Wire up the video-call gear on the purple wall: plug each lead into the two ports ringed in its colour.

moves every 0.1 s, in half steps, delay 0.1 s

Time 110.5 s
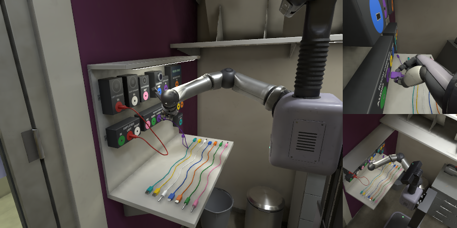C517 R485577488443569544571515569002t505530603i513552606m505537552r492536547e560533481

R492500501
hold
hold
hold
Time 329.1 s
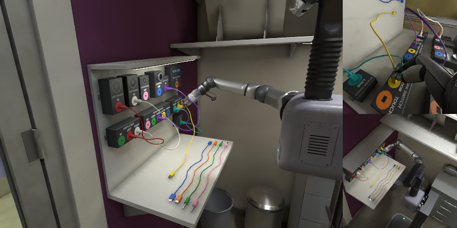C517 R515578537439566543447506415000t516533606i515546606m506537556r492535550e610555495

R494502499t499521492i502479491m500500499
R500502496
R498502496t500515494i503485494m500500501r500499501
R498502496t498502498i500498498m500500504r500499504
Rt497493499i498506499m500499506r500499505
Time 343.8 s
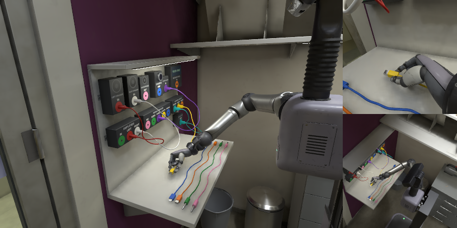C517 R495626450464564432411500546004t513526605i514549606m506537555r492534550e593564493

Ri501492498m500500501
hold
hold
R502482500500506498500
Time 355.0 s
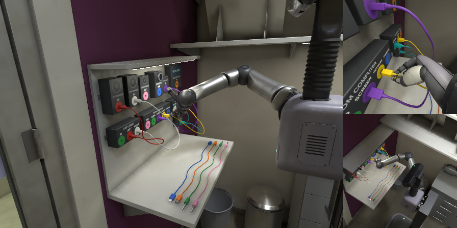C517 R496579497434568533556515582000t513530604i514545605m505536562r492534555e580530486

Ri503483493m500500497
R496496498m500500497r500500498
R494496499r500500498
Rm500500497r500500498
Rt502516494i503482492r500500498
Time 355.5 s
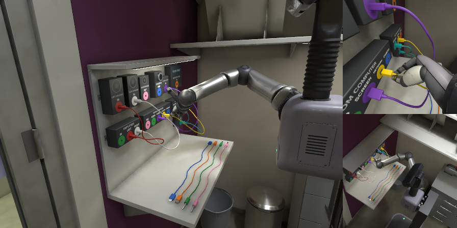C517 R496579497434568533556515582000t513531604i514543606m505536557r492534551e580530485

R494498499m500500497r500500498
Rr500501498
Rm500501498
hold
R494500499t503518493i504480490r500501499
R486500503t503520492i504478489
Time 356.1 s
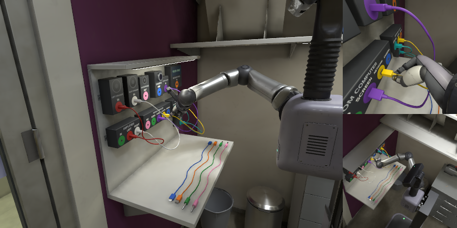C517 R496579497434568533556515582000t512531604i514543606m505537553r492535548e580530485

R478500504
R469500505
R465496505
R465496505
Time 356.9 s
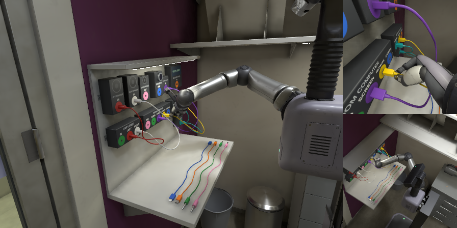C517 R495580498435568533557514581000t509536602i514542605m505537553r492536547e577531484

hold
hold
hold
R482494504
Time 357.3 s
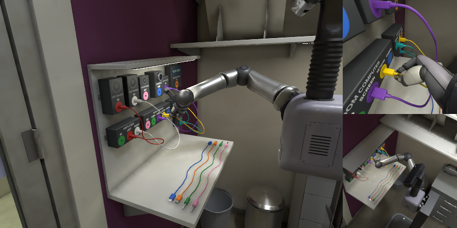C517 R494580498435568533557514581000t509536602i514542605m505537553r492536547e576531484

R490494501t506513494i504480490
R500494498t506512495i504481491
R506494495t505512495
R508494495t505506498i502489495m500500502r500500501
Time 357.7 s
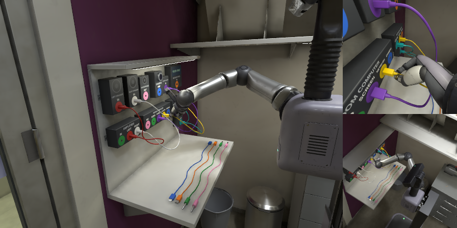C517 R494580498435568533556515581000t509536602i514542605m505537553r492536547e577531484

Rt504495501i500504499m500500505r500499504
Rt503487502i498514500m500501506r500498508
Rt502487502i498516501m500500505
Rt502488501i499514500m500501503
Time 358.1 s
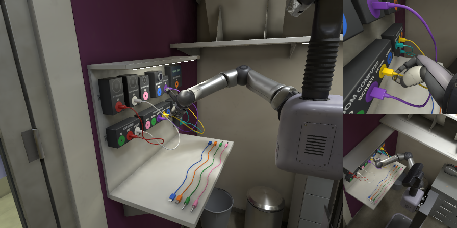C517 R495579497434567533556515582007t512526604i513552605m505538559r492534554e579530485

Rt501495500i500506500m500500502
R500500498t500499500i500501500
hold
R500496496m500499501
R502492496t500505500i500497500
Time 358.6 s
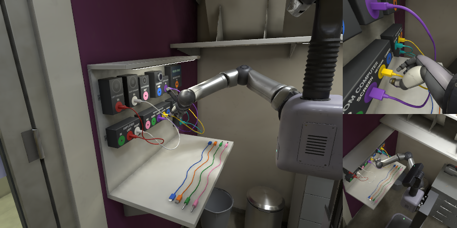C517 R495579497434567533556515582014t513521604i513558605m505538561r492534555e579530485

Rt500506500i500495500m500499501
Ri500495500
Rt500504500i500495500
Rt500504500i501495500
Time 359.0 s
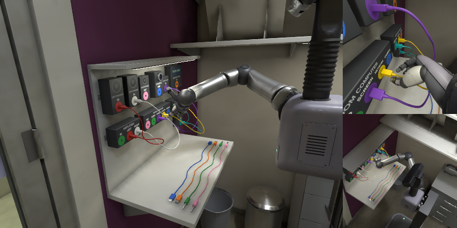C517 R495579497434568533556515582006t513526605i513554605m505537562r492534555e580530485

Rt500504500i501495500
Rt500505500i501495500
R500498498t500505500i500495500
Rt500500499i500495500
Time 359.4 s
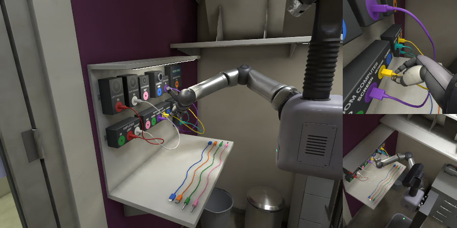C517 R495579497434568533556515582000t513530605i514548606m505537562r492534555e580530485

Rt500504499i500496499
Rt501512496i502489496m500500499r500500499
Rt502519494i503483493m500500497r500500497
Rt502521492i503482491
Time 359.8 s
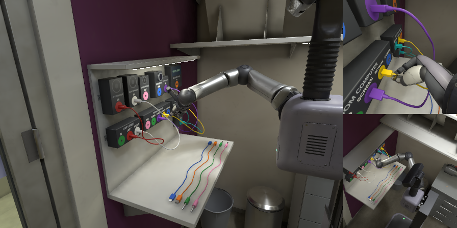C517 R496579497434568533556515582000t512531605i514545606m505537562r492534555e580530485

R496498500t502521492i503482492m500500497
R492498501t502521492m500500497r500500498
Rr500500498
Rm500500497r500500498
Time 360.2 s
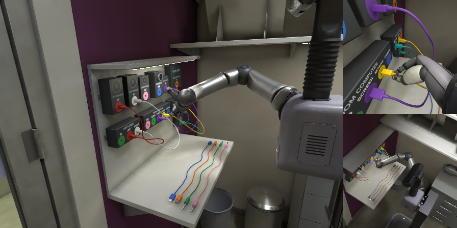C517 R495579497434568533556515582000t512533605i514545606m505537558r492534552e579530485

hold
Rm500500498r500500498
Rm500500498
hold
R494498501t503521491i504478490m500501498r500501498
R488498503t504523490i505477489
R480498504
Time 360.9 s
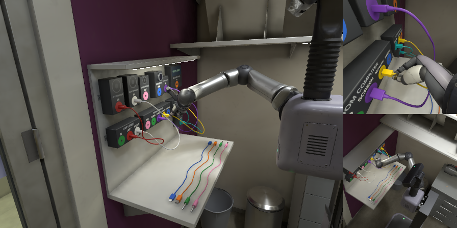C517 R495579497434568533556515582000t511533605i514546606m505537554r492534548e579530485

R471498506r500501499
R467500507
R469502507i505475488
hold
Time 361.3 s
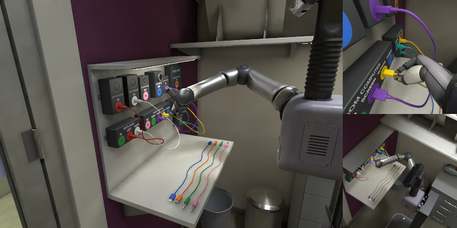C517 R494578498435568533556514581000t507536604i513547606m505538553r492536547e577530484

R475500506
hold
hold
R490502501
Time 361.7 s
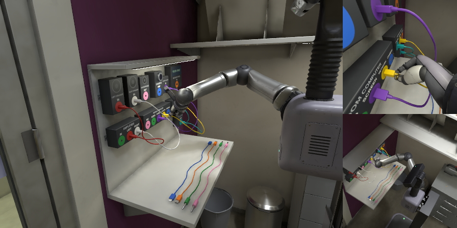C517 R494578498435568533557514581000t507536603i513548607m505538553r492536547e576530484

R502502498t508520491i505475488e515504509
R504502496t507513495i503482492m500500502r500500502e515504509
Rt506499499i501496497m500498504r500498505e511508509
Rt505489501i499507499m500499508r500497506
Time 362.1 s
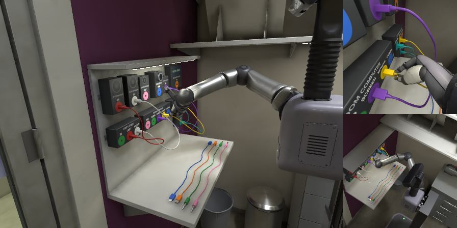C517 R494579497435568533556514581000t509535604i516547606m505538554r492536548e578530485

Rt503488500i496509499m500501506r500498506
R498498498t502488500i497509499m500500505r500500505
Rt501494500m500500502r500501503
Rt500499500i499501500
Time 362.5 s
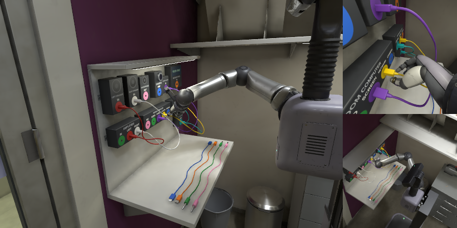C517 R494579497434568533556514582011t513523604i513556605m505537561r492533555e578531485

R504498496m500500501
R521490484498498496500
R543482472497494490500i500499500
R568474456494486481500
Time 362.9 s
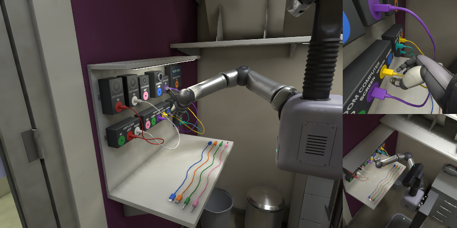C517 R495579497434568532556514582011t513523604i512556605m505537562r492534556e579531485

R583474445490478473500t499502500i500498500
R590476437487472467500t500504499i501495499r500500499
R590480435485470463500t500502500i500498500r500500499
R588484435483468460500t501505499i501494499m500500499
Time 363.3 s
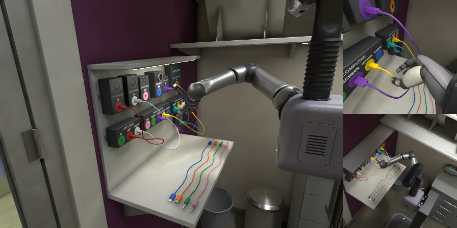C517 R507575489441578522548512587007t513525604i513553605m505537562r492534555e587528488

R588486437483466460500t500499501i500501501m499500500r500500501
R587490441483464460500t501505499i501495499m500500499r500500499
R589494445485464463500t500498501i500503501m500500501r500500501
R594500454485464463500i499502500
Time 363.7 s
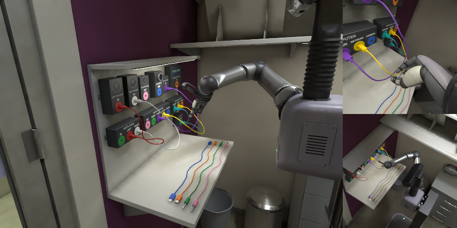C517 R521574479456590506534511593003t513528604i514550605m505537562r492534555e597527489

R597504464485462465500r500500501
R602512487487462465500
R603522511487460465500
R597536538491460465500
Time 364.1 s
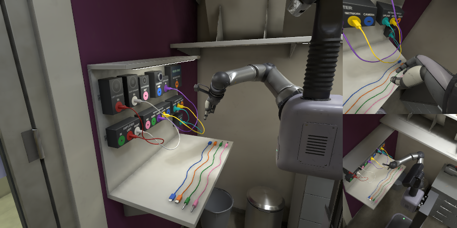C517 R537575475474596492517513598007t513526605i513553605m505537563r492534556e608529491

R589550558495458465500
R577564567499458466500
R566576568505456468500
R559582563509456469500
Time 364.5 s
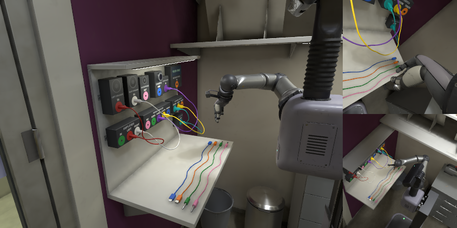C517 R551583483493599486498514599007t513525605i513553605m505537563r492534556e623541493

R551584557515456471500
R546584548518458471500
R539582541520458474500
R533578537522458474500
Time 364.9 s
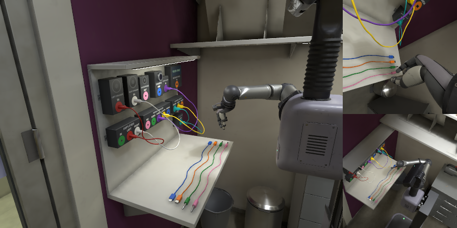C517 R560596492511599493478509597007t513525605i513553605m505537563r492534556e633553491

R529576535522458474500
R525572534524458474500
R521570534526458474500
R515568533526460476500
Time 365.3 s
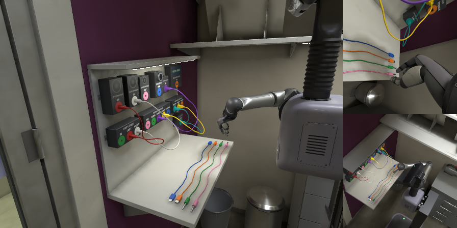C517 R565607498524597509457503590007t513525605i513553605m505537563r492534556e638559489

R509566535526460476500
R499562538526460476500
R488556543528460474500t500496500i500504500
R474542546528462474500t500495500i500505500
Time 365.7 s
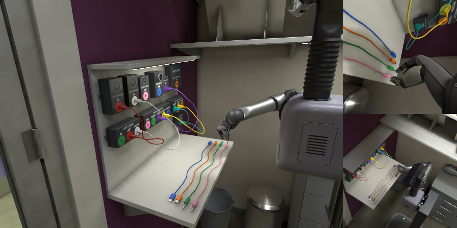C517 R566617505533590528439497579007t513525605i513553605m505537563r492534556e639560488

R460528547528462474500
R448512548528462474500t500497500
R440502545528462474500
R434492545528464474500i500501500e426474524
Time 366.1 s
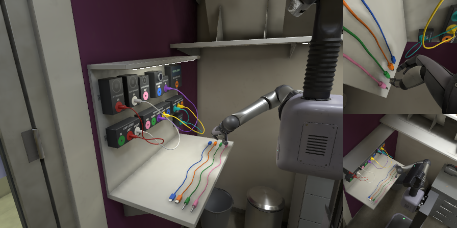C517 R561621513537580548424496565014t513521605i513558605m505537563r492534556e631555492

R432486544528466474500e428478518
R434490545526470478500e433480512
R442496543522474480500
R459498533515482487500
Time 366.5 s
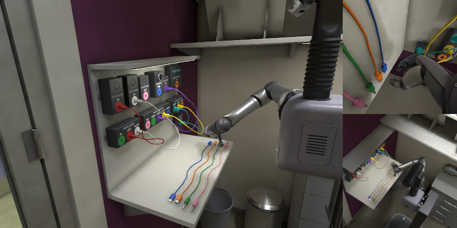C517 R551620521536567565414498550015t513520605i513559605m505537563r492534556e620551495

hold
hold
R498498500
hold
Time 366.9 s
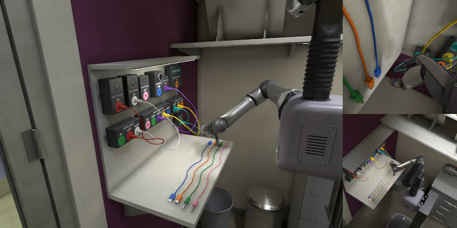C517 R547620524535562570411500545015t513520605i513559605m505537563r492534556e614550495

hold
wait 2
R499528490500502500500t500505500i500496500
R497554484500504498500
R498568482
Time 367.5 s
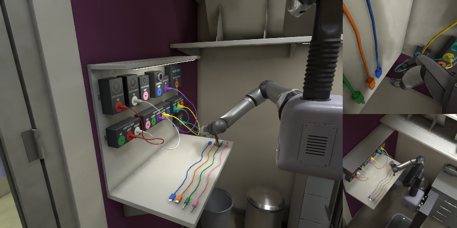C517 R547621524535562570411500545013t513522605i513557605m505537563r492534556e614550495

R497562484500504498500t500500499i500501500
R503542488t500497500i500503500
R509522491t500495500i500504500
R509508493t500494500i500504500
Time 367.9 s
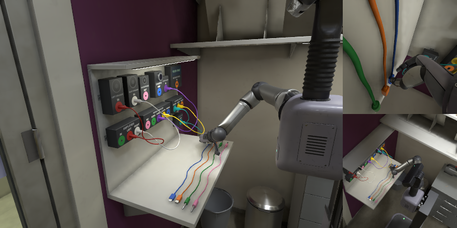C517 R547630522537561570412501547012t513523604i513557605m505537563r492534556e605551495

R506502495
R506500503
R509500511
R511498517i499501500
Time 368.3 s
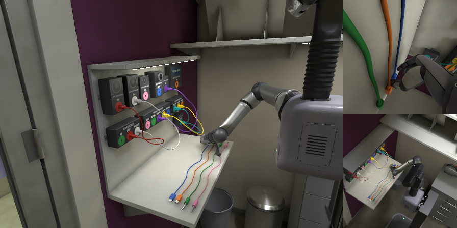C517 R548631521537561569412501547018t513518604i513560605m505537563r492534556e605552496

R512498519
R509500515
R503502508
R502504502
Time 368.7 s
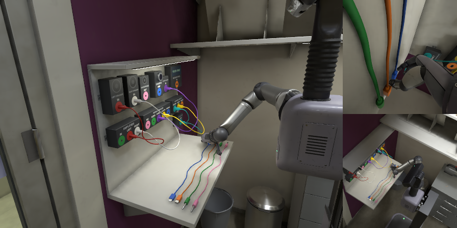C517 R549631524537562569412501547019t513518604i512561605m505537563r492534556e608552496

hold
R500500498
Rt500503500i500496500
Rt500504500
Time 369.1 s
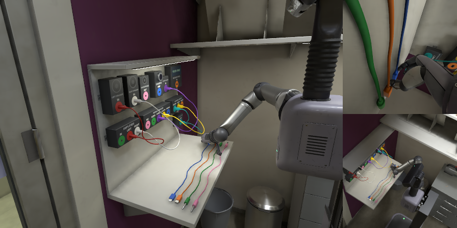C517 R549632525537561569412501547019t512518604i512561605m505537563r492534556e608552496

Ri500495500
Rt500504500i500495500
Ri500495500
Rt501503500i501495500
